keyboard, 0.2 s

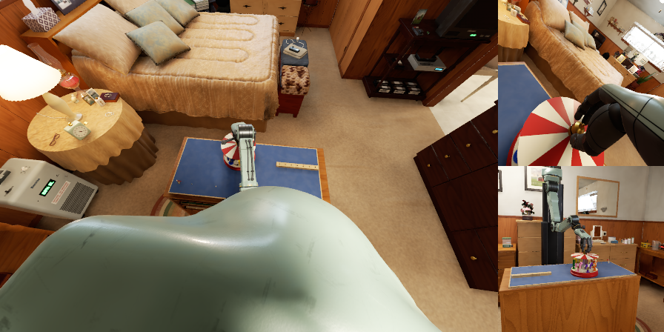R -61 775 594, 0 100 6, -22 -6 97, 28, tips 19 32 149, 31 79 150, 8 79 149, -13 48 79. Base. Head 21 62. Camera 1726, 0 88 48, 100 0 0

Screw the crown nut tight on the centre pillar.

> a1 s1 q14
